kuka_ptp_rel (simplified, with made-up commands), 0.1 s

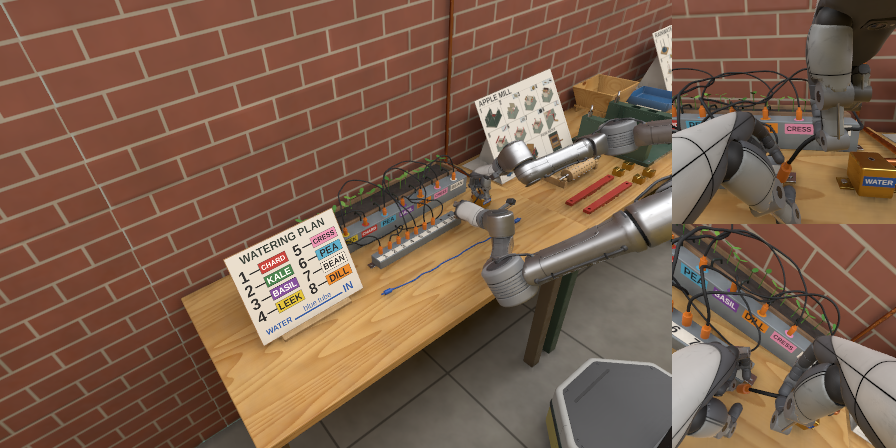R joints 66 13 -73 81 29 -81 84, 698 107 109, 0 0 -100, 100 -1 0, 0, tips 18 43 123, 19 58 124, 7 49 68, -11 46 60. L joints 36 46 -69 93 -25 -41 136, 708 150 51, 46 -50 -73, -88 -36 -31, 18, tips 16 -26 122, 17 -75 124, 7 -47 80, -11 -44 71. Torso joints 763. Base. Camera -126 1153 1003, 70 -39 -60, -56 -82 -12

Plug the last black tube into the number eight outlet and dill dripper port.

R: GRIP(0.1)
L: PTP_REL {A1 0.08, A2 -0.08, A3 -0.01, A4 -0.07, A5 0.08, A6 -0.01, A7 -0.06}
